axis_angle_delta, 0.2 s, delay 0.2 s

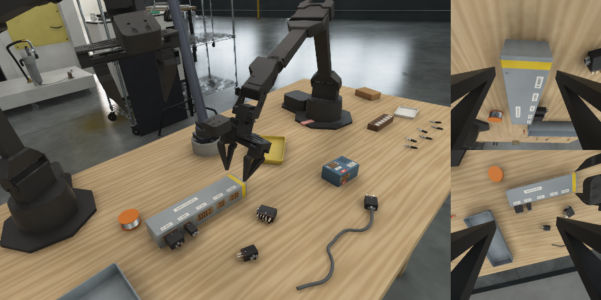R 270 -219 306, -2 5 -100, 1 100 5, 66. L 242 -37 65, 6 -35 -94, 99 16 1, 66. Camera 724 -309 464, -76 39 -52, 50 86 -7

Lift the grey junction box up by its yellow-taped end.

right position: 0.0 0.0 0.0
left position: 0.2 -0.5 -1.9; rotation: 0.67 -0.04 0.74 0.4
